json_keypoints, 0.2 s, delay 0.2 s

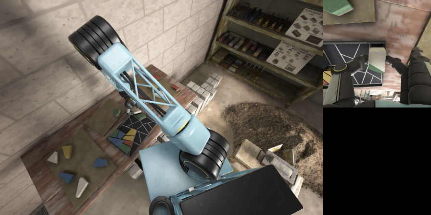R 603 214 77, 2 -4 -100, 56 -83 5, 43, tips 0 -35 176, 30 102 174, 0 31 178, -30 98 175. Base. Camera 5 182 1024, 49 -17 -85, -32 -95 0
{"arm": {"points": [600.1, 219.0, 196.4, 585.5, 240.0, 75.1, 620.7, 188.2, 78.0], "thumb": [0.0, -34.7, 175.6], "index": [30.3, 101.7, 174.2], "middle": [0.0, 31.3, 177.9], "ring": [-30.3, 98.1, 175.3]}, "base": [0.0, 0.0, 0.000]}

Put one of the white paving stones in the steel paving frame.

{"arm": {"points": [597.5, 222.4, 173.1, 589.8, 233.7, 51.5, 616.5, 194.3, 55.5], "thumb": [0.0, -18.2, 170.8], "index": [30.3, 107.7, 170.0], "middle": [0.0, 6.5, 170.0], "ring": [-30.3, 97.8, 175.4]}}
